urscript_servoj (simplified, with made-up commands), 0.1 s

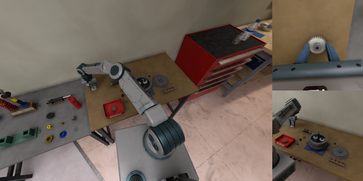R joints -16 84 53 49 -59 68 46, 627 389 25, -1 0 -100, -18 98 0, 41. Torso joints 597. Base. Head -12 55. Camera -6 135 797, 55 -12 -82, -22 -98 0
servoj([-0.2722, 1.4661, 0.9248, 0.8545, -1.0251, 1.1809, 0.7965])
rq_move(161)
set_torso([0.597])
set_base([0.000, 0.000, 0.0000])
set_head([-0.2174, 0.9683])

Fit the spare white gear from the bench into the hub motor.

servoj([-0.2733, 1.4667, 0.9246, 0.8533, -1.0248, 1.1811, 0.7964])
rq_move(255)
set_base([0.000, 0.000, -0.0002])
set_head([-0.2163, 0.9684])
